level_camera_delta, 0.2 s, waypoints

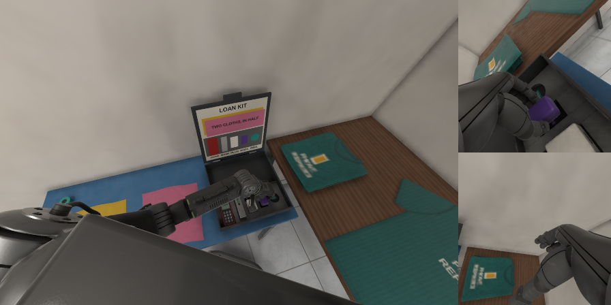R 342 13 325, 0 100 0, 28 0 96, 81, tips 13 -10 103, 18 89 104, 3 90 105, -11 90 102, -24 88 86. L 147 702 261, 0 100 0, -97 0 -24, 25, tips 12 -18 104, 18 -56 106, 3 -56 105, -11 -55 102, -23 -51 92. Base. Head 16 54. Camera 745, 0 81 58, 100 0 0

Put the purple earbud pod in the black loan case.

R500500500500500500500 L500506500500501500485t499481495i500510497m500505498r500503499 B500500500
